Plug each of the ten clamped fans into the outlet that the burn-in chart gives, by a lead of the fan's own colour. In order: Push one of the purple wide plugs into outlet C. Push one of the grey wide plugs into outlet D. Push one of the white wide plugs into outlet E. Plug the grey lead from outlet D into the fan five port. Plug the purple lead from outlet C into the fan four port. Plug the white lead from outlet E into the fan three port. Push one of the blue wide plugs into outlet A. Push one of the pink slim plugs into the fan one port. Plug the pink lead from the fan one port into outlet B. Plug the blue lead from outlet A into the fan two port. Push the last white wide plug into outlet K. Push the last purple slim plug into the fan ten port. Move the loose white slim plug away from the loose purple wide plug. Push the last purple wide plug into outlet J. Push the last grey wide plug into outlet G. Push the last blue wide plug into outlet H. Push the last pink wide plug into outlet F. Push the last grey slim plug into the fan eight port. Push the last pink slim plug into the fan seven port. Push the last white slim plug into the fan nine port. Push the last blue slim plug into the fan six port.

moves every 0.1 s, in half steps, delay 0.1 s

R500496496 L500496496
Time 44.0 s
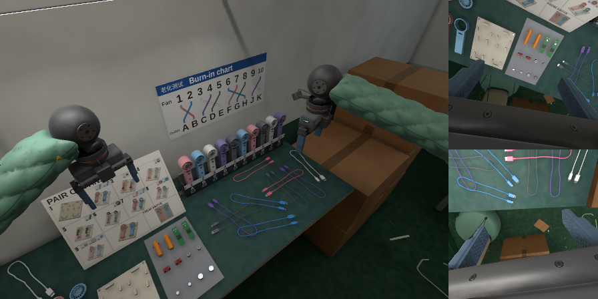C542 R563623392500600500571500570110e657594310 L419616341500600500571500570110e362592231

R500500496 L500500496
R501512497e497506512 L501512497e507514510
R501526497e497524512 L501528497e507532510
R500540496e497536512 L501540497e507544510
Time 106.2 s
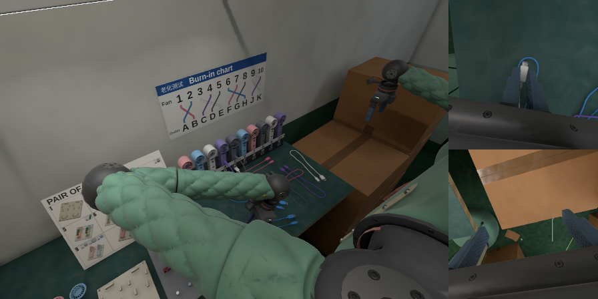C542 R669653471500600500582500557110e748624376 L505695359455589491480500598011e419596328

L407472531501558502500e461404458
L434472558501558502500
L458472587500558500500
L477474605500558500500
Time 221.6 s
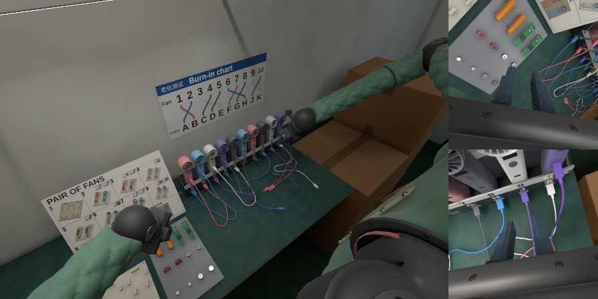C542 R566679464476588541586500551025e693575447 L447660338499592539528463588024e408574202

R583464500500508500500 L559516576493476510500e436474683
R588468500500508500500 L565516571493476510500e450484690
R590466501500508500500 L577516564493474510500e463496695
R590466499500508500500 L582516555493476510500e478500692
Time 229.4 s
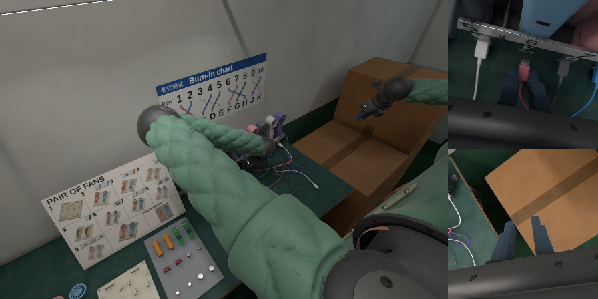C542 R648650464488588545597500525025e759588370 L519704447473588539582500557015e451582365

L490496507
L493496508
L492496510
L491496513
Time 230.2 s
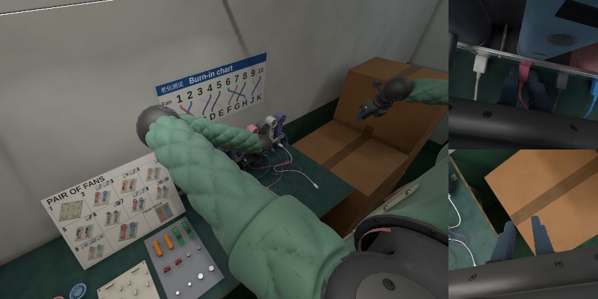C542 R648650464488588545597500525025e759588370 L517704451473589538582500557015e451582365

L500498496
L502498495
hold
hold
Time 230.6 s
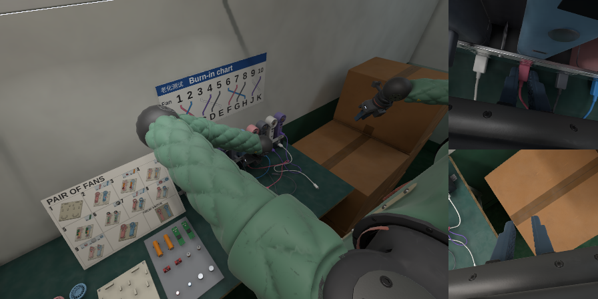C542 R648650464488588545597500525025e759588370 L517704451473588539582500557015e451582364

L502496495499502498510
hold
hold
hold
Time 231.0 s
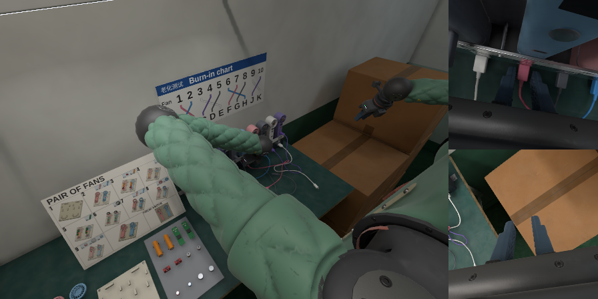C542 R648650464488588545597500525025e759588369 L517704450474588539583500556025e450582364

L501486493
L507466486e504480505
L527452477500490500500e517474514
Re495494513 L555452466500476500500
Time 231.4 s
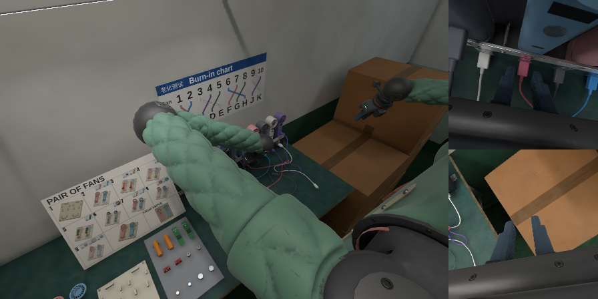C542 R648650464488588545597500525025e759588369 L520698448473588538581500559025e451577365

L582464463500462500497
L602486458498448501500
L610498461499442503500
L608510462500442500500
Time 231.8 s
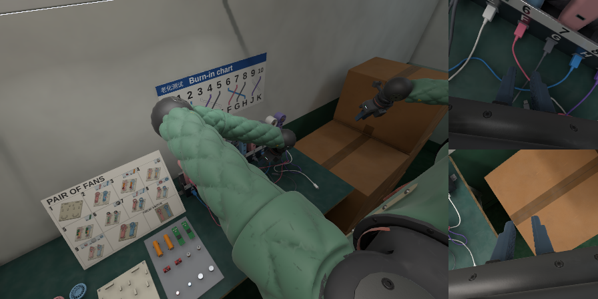C542 R648650464488588545597500525025e759588370 L540694440461588526556500583022e464582373

L586520467500454500500
L548532480500474500500
L516530491500490500500
L502514495500496500500
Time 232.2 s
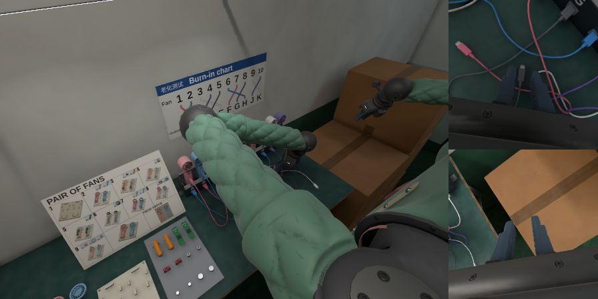C542 R648650464488588545597500525025e759588370 L552700436456588516535500593022e475592378

hold
hold
L501496497
hold
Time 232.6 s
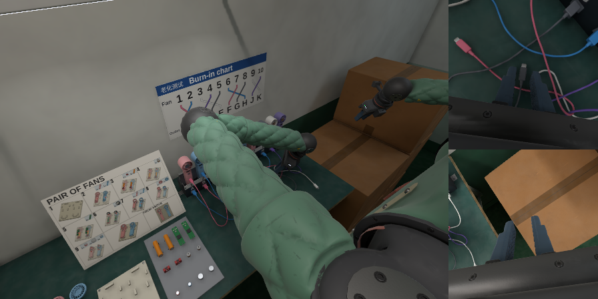C542 R648650464488588545597500525025e759588370 L552701435456588516535500594022e476592378

hold
hold
hold
L501512497499496494500
L504528498496490486500
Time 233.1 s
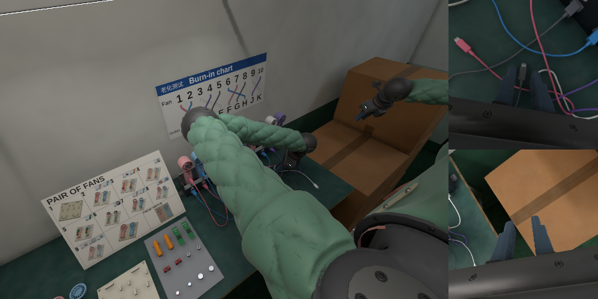C542 R648650464488588545597500525025e759588370 L552701435457589516535500594022e475594378

L503534497497492488500
L501532497
L501520497
L501508497500500500478
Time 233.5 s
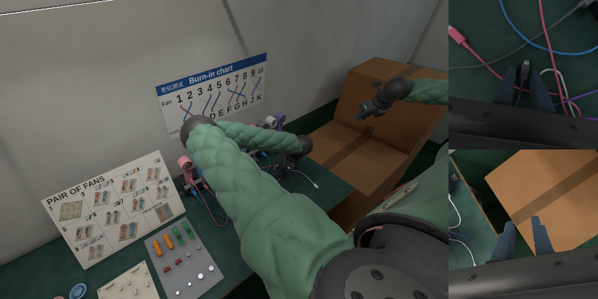C542 R648650464488588545597500525025e759588370 L553709436462591512530500595022e475599377

hold
hold
hold
L501494497
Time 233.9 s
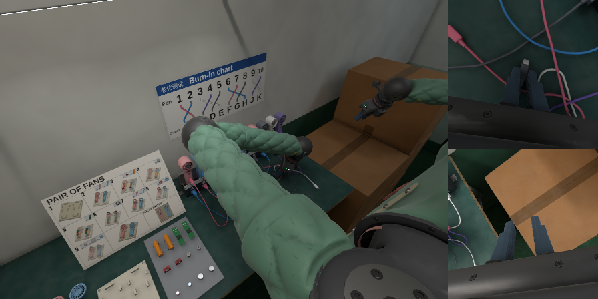C542 R648650464488588545597500525025e759588370 L553709435462592512530500595011e475600376

L501478497
L500458500
L497436512501512502500
L495422527502526504500
